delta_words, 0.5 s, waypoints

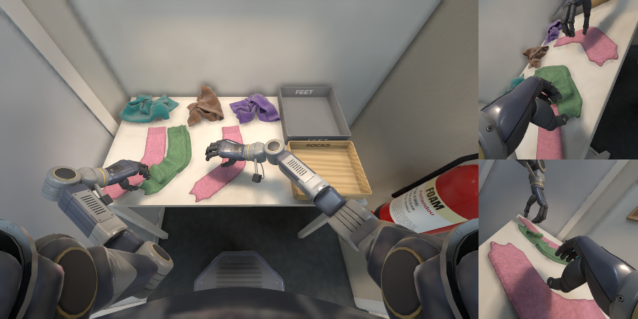R -89 643 392, -56 82 11, -80 -57 17, 50, tips 15 14 125, 21 79 126, 4 79 125, -13 80 122, -27 82 110. L -357 640 301, 5 100 6, -57 8 -82, 34, tips 15 -23 124, 21 -72 125, 4 -72 125, -13 -71 121, -28 -73 110. Base. Head 0 58. Camera 1508, 0 85 53, 100 0 0

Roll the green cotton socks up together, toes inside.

R right 0 close 1t500500500m500500500l500500500 L left 5 down 53 away 2 tipnear 2 cw 3 tipleft 2 close 2t500499500i500502500m500502500r500501500l500501500 B500500500
